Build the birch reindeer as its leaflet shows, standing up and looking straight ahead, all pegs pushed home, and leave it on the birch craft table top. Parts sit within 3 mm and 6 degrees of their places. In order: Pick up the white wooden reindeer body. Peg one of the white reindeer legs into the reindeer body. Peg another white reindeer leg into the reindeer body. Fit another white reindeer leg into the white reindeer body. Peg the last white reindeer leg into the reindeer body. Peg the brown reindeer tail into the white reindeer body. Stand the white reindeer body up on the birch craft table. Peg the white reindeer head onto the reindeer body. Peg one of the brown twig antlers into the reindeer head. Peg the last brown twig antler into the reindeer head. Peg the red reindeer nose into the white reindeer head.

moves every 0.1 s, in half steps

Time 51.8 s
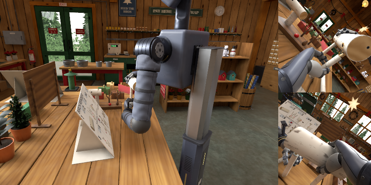C519 R489589561462589474417455467068t518506625i521593626m503585626r487586622l473605602e601575569 L496617538566501575575504434017t516470625i524437625m506439625r490457556l478458551e504594414

hold
hold
R503496501r500495499l500499500 L499500498
R503498501
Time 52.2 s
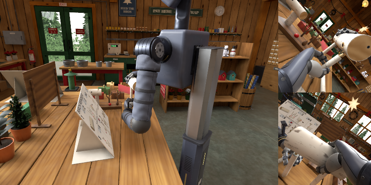C519 R489589562462589474417455467068t519506625i521593626m503585626r487586622l472604603e601575569 L496617538566501575575504434017t516470625i524437625m506439625r490457556l478458551e504594414

R502502499
R502506499r500497500l500499501 L502500499
R502508499 Lt499490497
R502506499
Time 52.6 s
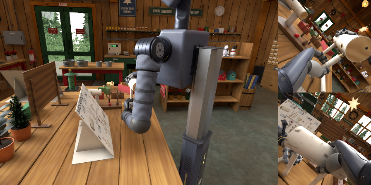C519 R489591562462589474417455467068t520506625i521593626m503585626r487586622l472602604e602575569 L496617538566501575575504434017t515470625i524437625m506439625r490457556l478458551e504594414

R502502499t499538496r501495500l500502499
hold
R502496499
hold
